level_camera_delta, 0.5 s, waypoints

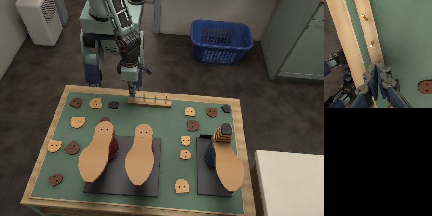R -89 842 676, 0 100 0, -4 0 -100, 3. Base. Camera 932, 4 82 58, 100 -5 0

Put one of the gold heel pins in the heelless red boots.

R507441478500500500497 B500500500
